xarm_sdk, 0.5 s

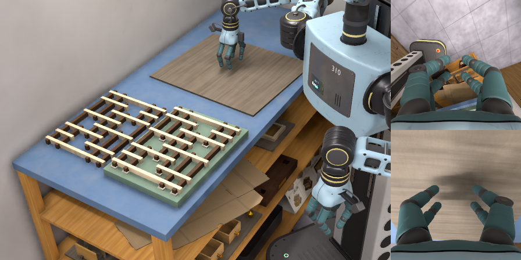R 111 -588 847, 1 0 -100, -86 -51 -1, 59, tips 19 -38 131, 19 37 131, -19 38 131, -19 -38 131. L 341 330 945, 1 -1 -100, 100 5 1, 20, tips 19 18 131, 19 -18 131, -19 -18 131, -19 18 131. Base. Camera 956 1053 1911, -31 -74 -60, -90 42 -6
right.set_servo_cartesian([110.6, -587.8, 846.9, -179.5, 0.0, -59.6])
right.set_gripper_position(447)
right.move_thumb(18.5, -37.5, 131.3)
right.move_index(18.6, 37.5, 131.3)
right.move_middle(-18.6, 37.7, 131.2)
right.move_ring(-18.6, -37.7, 130.8)
left.set_servo_cartesian([341.4, 330.3, 944.6, 179.5, 0.4, 93.1])
left.set_gripper_position(149)
left.move_thumb(18.8, 18.0, 130.8)
left.move_index(18.6, -17.7, 130.7)
left.move_middle(-18.6, -18.0, 130.8)
left.move_ring(-18.6, 17.7, 130.5)
base.move(0.0, 0.0, 0.0)

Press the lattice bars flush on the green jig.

right.set_servo_cartesian([110.0, -589.3, 820.5, -179.7, -0.3, -59.6])
right.set_gripper_position(451)
right.move_thumb(18.5, -37.7, 131.3)
right.move_index(18.6, 37.8, 131.3)
right.move_middle(-18.6, 38.5, 131.2)
right.move_ring(-18.6, -38.0, 130.9)
left.set_servo_cartesian([341.8, 330.5, 944.8, 179.6, 0.4, 93.2])
left.move_thumb(18.9, 17.2, 130.7)
left.move_index(18.6, -17.6, 130.6)
left.move_middle(-18.6, -17.5, 130.8)
left.move_ring(-18.6, 17.5, 130.5)
